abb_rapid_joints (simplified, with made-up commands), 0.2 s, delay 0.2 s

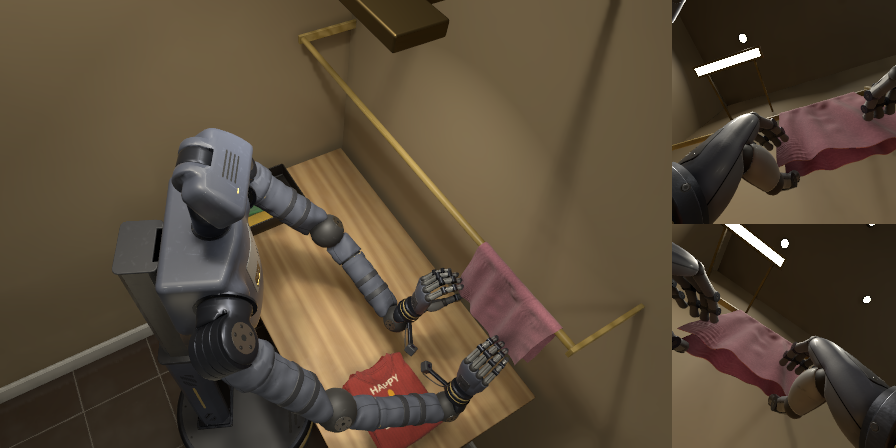R joints 39 14 -30 36 18 86 21, 675 -196 1158, 77 45 45, -41 -18 89, 47, tips 15 16 124, 21 78 125, 4 78 125, -13 78 121, -28 81 109. L joints 47 -3 -81 48 -108 -93 128, 619 -55 1170, 91 1 43, 42 3 -90, 48, tips 15 -15 124, 21 -78 125, 4 -78 125, -13 -79 122, -28 -80 109. Torso joints 837. Base. Camera 207 -612 2248, 9 58 -81, 99 -10 4
T_ROB_R: MoveAbsJ [39.4,13.9,-29.6,36.0,17.8,86.1,21.0], v10, fine, tool0;
T_ROB_R: g_MoveTo 47.2;
T_ROB_R: Set_thumb [15.0,15.8,124.2];
T_ROB_R: Set_index [21.5,77.9,125.1];
T_ROB_R: Set_middle [3.6,78.2,125.2];
T_ROB_R: Set_ring [-12.8,78.3,121.4];
T_ROB_R: Set_little [-27.8,80.9,109.4];
T_ROB_L: MoveAbsJ [46.5,-2.9,-81.2,48.1,-108.5,-92.8,128.1], v10, fine, tool0;
T_ROB_L: g_MoveTo 47.8;
T_ROB_L: Set_thumb [14.8,-15.3,124.1];
T_ROB_L: Set_index [21.3,-78.0,125.4];
T_ROB_L: Set_middle [3.9,-78.2,125.1];
T_ROB_L: Set_ring [-12.7,-78.5,121.8];
T_ROB_L: Set_little [-27.9,-80.4,109.3];
Set_torso [837.5];
Set_base [0.0,0.0,0.0];

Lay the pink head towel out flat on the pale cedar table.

T_ROB_R: MoveAbsJ [37.2,16.2,-28.9,45.2,18.4,80.1,19.8], v200, fine, tool0;
T_ROB_R: g_MoveTo 47.1;
T_ROB_R: Set_thumb [15.1,15.7,124.2];
T_ROB_R: Set_index [21.4,78.1,125.1];
T_ROB_R: Set_middle [3.6,78.3,125.2];
T_ROB_R: Set_ring [-12.7,77.6,121.5];
T_ROB_R: Set_little [-27.7,80.7,109.4];
T_ROB_L: MoveAbsJ [48.5,-0.5,-82.4,54.1,-106.0,-91.3,124.4], v150, fine, tool0;
T_ROB_L: g_MoveTo 48.2;
T_ROB_L: Set_thumb [15.0,-15.3,124.2];
T_ROB_L: Set_index [21.3,-78.2,125.4];
T_ROB_L: Set_middle [4.0,-78.3,125.1];
T_ROB_L: Set_ring [-12.6,-77.9,121.9];
T_ROB_L: Set_little [-27.8,-80.6,109.3];
Set_base [0.2,0.0,0.0];
